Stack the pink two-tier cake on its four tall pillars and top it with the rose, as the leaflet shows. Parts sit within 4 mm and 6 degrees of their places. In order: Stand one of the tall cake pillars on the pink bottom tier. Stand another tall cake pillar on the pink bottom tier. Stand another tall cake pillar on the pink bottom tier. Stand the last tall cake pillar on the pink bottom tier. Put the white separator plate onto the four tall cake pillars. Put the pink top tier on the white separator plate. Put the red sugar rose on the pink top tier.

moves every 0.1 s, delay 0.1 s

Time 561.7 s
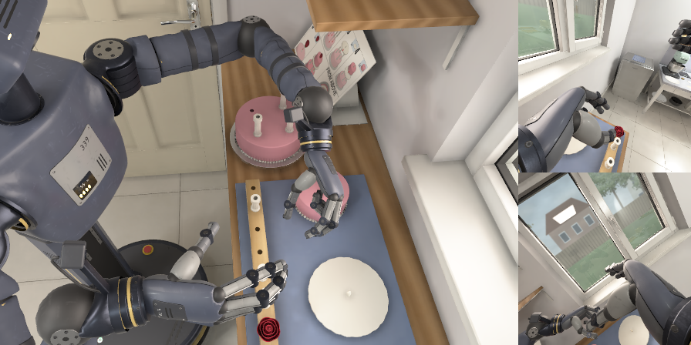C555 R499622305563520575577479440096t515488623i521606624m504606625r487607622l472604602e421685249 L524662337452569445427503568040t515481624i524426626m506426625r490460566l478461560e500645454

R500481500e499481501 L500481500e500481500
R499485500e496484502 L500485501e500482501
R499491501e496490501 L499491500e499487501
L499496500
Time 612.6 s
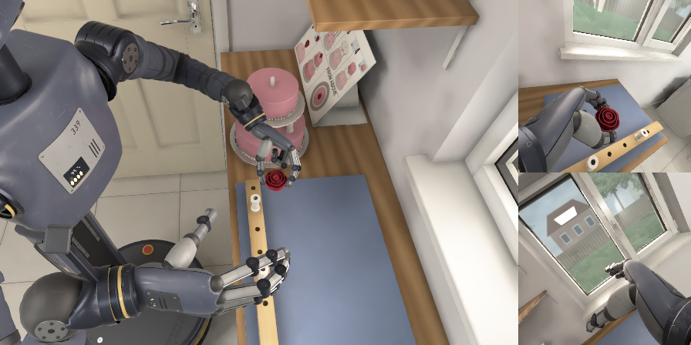C555 R499613305563520575577479440096t515488623i521606624m504606625r487607622l472604602e419676249 L515690382496564423400498503041t515483624i523425625m506428625r490458556l478458551e444688478

L500483554500490501500
L500484554500490501500
L500484554500490501500
L500484555500490501500
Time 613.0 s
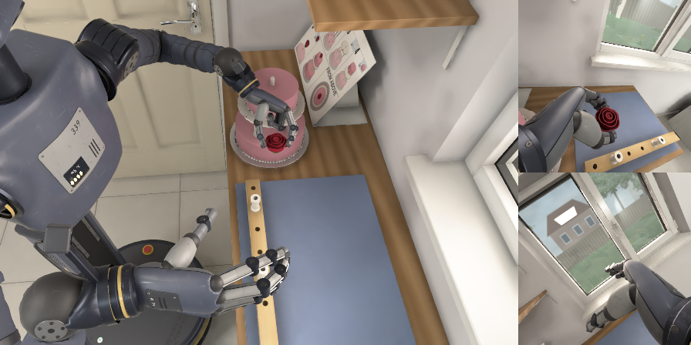C555 R499613305563520575577479440096t515488623i521606624m504606625r487607622l472604602e419676249 L515683405507564423401497489041t515483624i523425625m506428625r490458556l478458551e429679488

L500485556499490501500
L499486556499490500500
L499488556500489500500
L498489556500489501500
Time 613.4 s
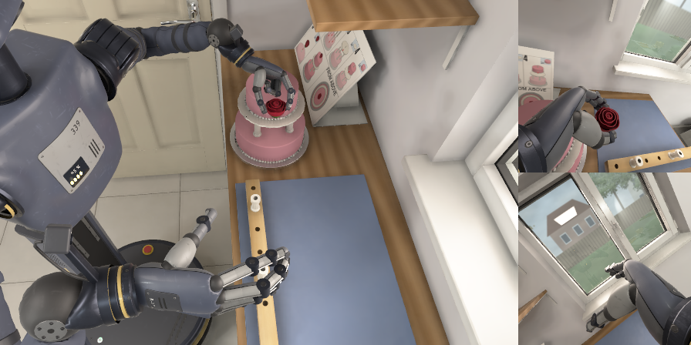C555 R498613305563520575577479440096t515488623i521606624m504606625r487607622l472604602e419676249 L515676428517564425403496474041t515483624i523425625m506428625r490458556l478458551e416679488

L498491554499490501500
L498495549499490501500
L497499542500490501500
L498504530500493500500
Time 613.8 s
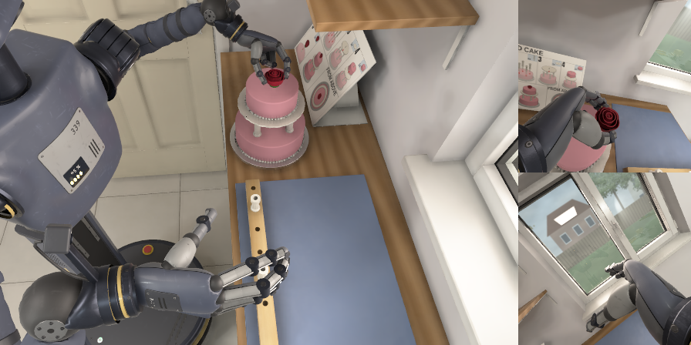C555 R498613305563520575577479440096t515488623i521606624m504606625r487607622l472604602e419676249 L515672450528563428408495460041t515483624i523425625m506428625r490458556l478458551e408680486

L498509519500495500500
L499507509
hold
hold
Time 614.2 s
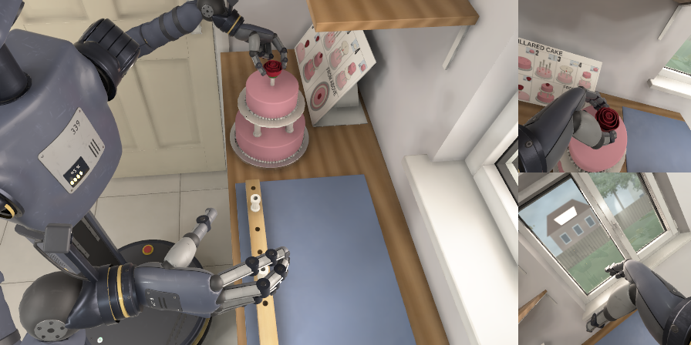C555 R498613306563520575577479440096t515488623i521606624m504606625r487607622l472604602e419676249 L514675459533564430412495453041t515483624i523425625m506428625r490458556l478458551e405681484

L500500500
hold
L500503500500500501500
L500507500
L500511500
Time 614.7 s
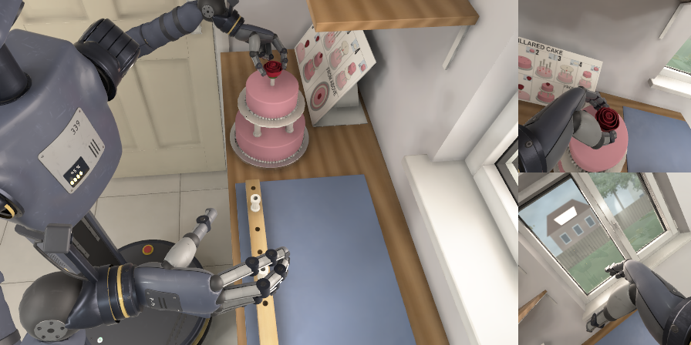C555 R498613305563520575577479440096t515488623i521606624m504606625r487607622l472604602e419676249 L514676460533564430412494453041t515483624i523425625m506428625r490458556l478458551e405681484

L500514500e495502497
L500514499
L500512500
L500509500
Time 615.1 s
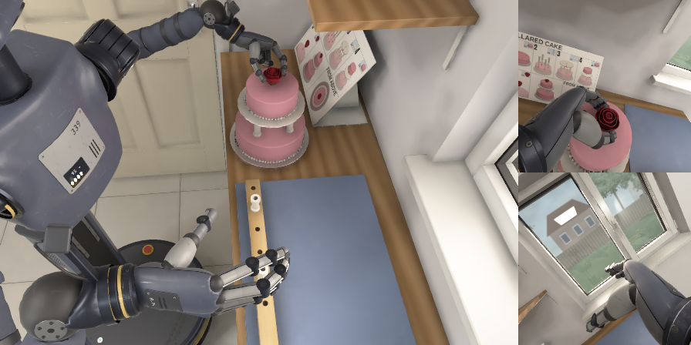C555 R498613305563520575577479440096t515488623i521606624m504606625r487607622l472604602e420676249 L514681459533564430412494453041t515483624i523425625m506428625r490458556l478458551e403682482

L500507500
L500504500
hold
hold
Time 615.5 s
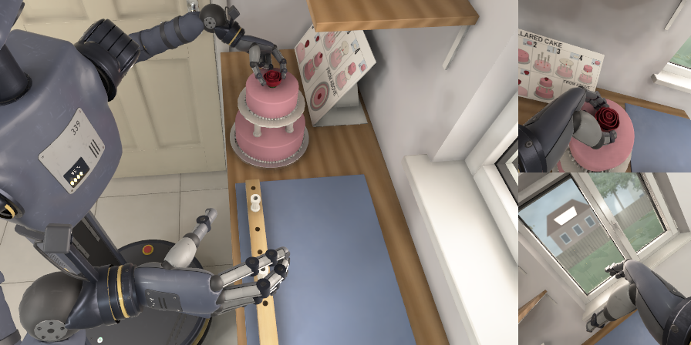C555 R498613305563520575577479440096t515488623i521606624m504606625r487607622l472604602e420676249 L514683459533564430412494453041t515483624i524425625m506428625r490458556l478458551e402683481

Lt500494500i500504500m500502500
L500500500t499500500i500501500m500501500
Lt500502500i500499500m500498500
Lt500502500i500497500m500497500
Lt500503500i500496500m500496500
Lt500507500i500492500m500490500r500501502l500501501
Lt500509500i500491500m500487500r500502506l501503503
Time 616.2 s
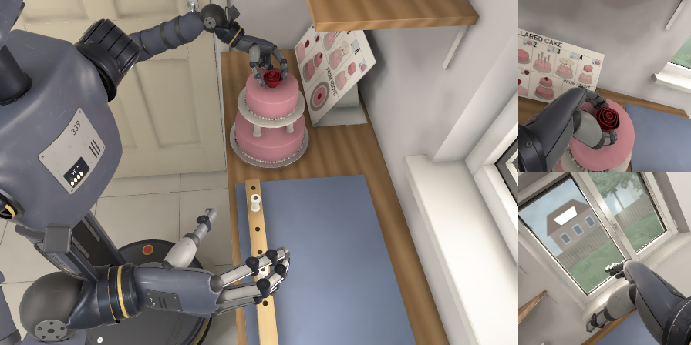C555 R499613305563520575577479440096t515488623i521606624m504606625r487607622l472604602e420676249 L514684459533564430412494453049t515486625i524421626m507424625r490458556l478458551e402683481

Lr500501505l500501504
Lt500503500l500501503
Lr500500502l501501505
Lr500500502
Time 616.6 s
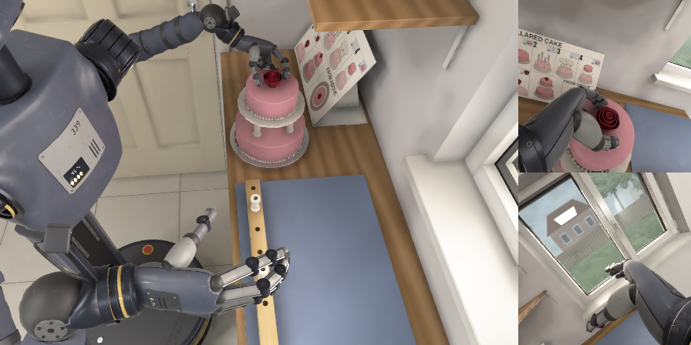C555 R498613305563520575577479440096t515488623i521606624m504606625r487607622l472604602e420676249 L514684459533564430412494453066t515494625i524413626m507413625r490459561l478460555e402683481

L500499500r500500502l501500504
Lr500500502l500500502
Lr500500502
Lr500500502
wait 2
L498490503
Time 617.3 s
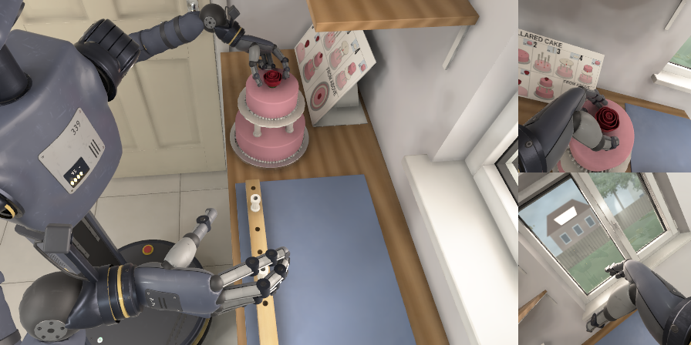C555 R498613305563520575577479440096t515488623i521606624m504606625r487607622l472604602e420676249 L514683459533564430412494453066t515494625i524413626m507413625r490459565l479461559e402683481

L496479508
L489472516
L480470521
L468471515
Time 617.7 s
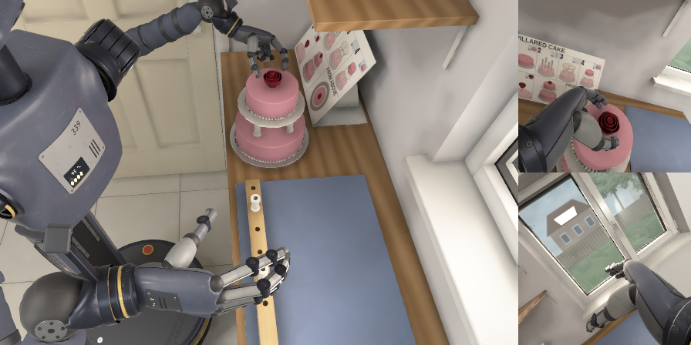C555 R499613305563520575577479440096t515488623i521606624m504606625r487607622l472604602e420676249 L512676463533564430412494453066t515494625i524413626m507413625r490459566l479461560e402681483

L459473505
L456477495
L458481489
L465485489
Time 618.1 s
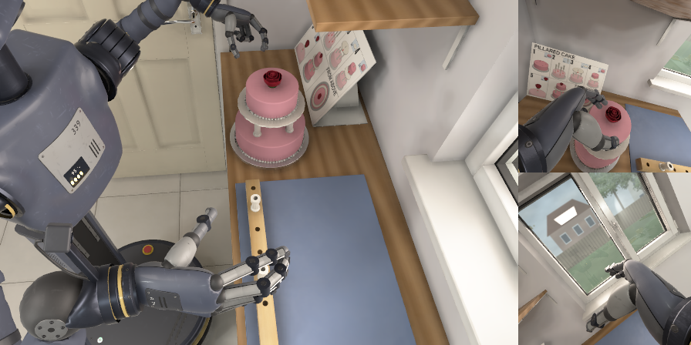C555 R498613306563520575577479440096t515488623i521606624m504606625r487607622l472604602e420676249 L496664466533564431412494452066t515494625i524413626m507412625r490459566l479461560e394680480

L473489492
L484494496
L494498499499500501500
L500500500
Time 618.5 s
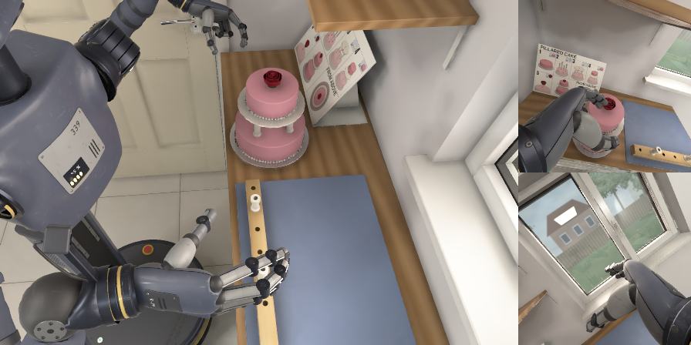C555 R498613305563520575577479440096t515488623i521606624m504606625r487607622l472604602e420676249 L485659463533564431412494452067t515494625i524413626m507412625r490459566l479461560e387681475

hold
hold
hold
hold
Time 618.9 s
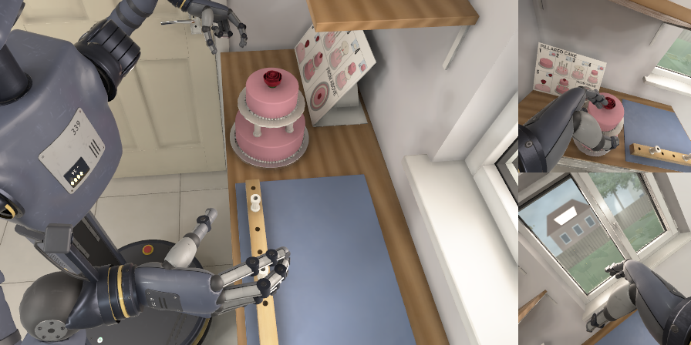C555 R499613305563520575577479440096t515488623i521606624m504606625r487607622l472604602e420676249 L485659463533564430412493452066t515494625i524413626m507412625r490459566l479461560e387680476

hold
hold
hold
hold
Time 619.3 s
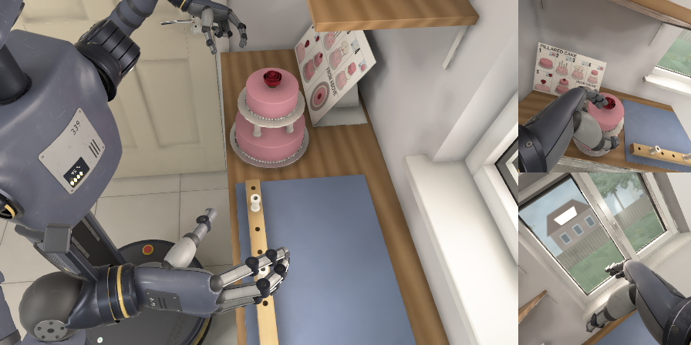C555 R498613305563520575577479440096t515488623i521606624m504606625r487607622l472604602e420676249 L485659463533564430412493452066t515494625i524413626m507412625r490459566l479461560e387680476

hold
hold
hold
hold
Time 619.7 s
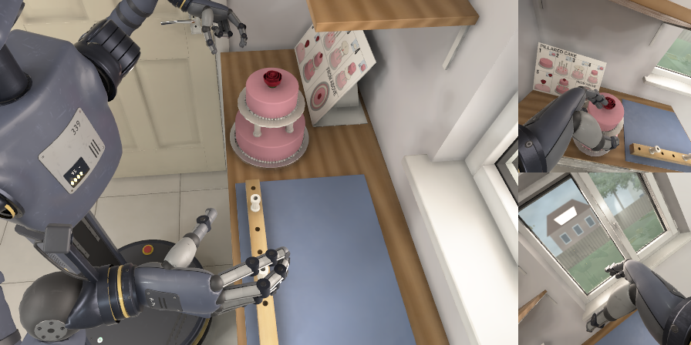C555 R499613305563520575577479440096t515488623i521606624m504606625r487607622l472604602e420676249 L485659463533564430412493452066t515494625i524413626m507412625r490459566l479461560e387680476

done
